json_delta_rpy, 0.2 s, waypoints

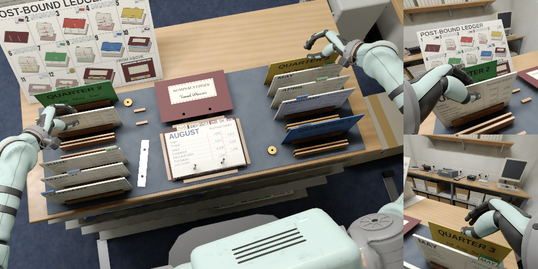R 556 -331 174, 14 61 -78, 99 -9 11, 14, tips 13 26 105, 18 53 105, 3 53 105. L 512 336 133, 14 -61 -78, -99 -9 -11, 13, tips 13 -27 105, 18 -52 105, 4 -53 106. Base. Camera 57 90 1132, 32 -8 -95, -21 -98 1

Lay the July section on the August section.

{"right": {"position": {"x": 0.2, "y": 0.1, "z": 0.0}, "thumb": {"thumb_x": 0.4, "thumb_y": -0.3, "thumb_z": 0.3}, "middle": {"middle_x": 0.0, "middle_y": 0.1, "middle_z": 0.0}}, "left": {"grip": 0.00, "thumb": {"thumb_x": 2.0, "thumb_y": -17.0, "thumb_z": -6.0}, "index": {"index_x": 0.0, "index_y": -0.2, "index_z": 0.1}, "middle": {"middle_x": 0.1, "middle_y": 0.0, "middle_z": -0.8}}, "base": {"forward": 0.1, "left": 0.2, "turn_left": 0.0}}
